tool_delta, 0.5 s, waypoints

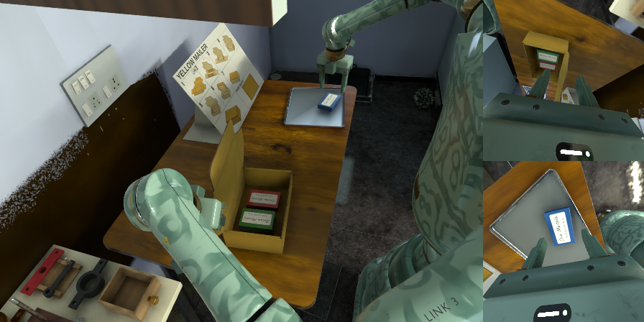R 248 650 1005, 0 100 1, 83 0 -56, 67. L -136 513 371, 10 88 46, -97 0 23, 50. Base. Camera 730, -9 70 71, 99 13 0

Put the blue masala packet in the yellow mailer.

R499497528500500500500 L500500500 B500500500
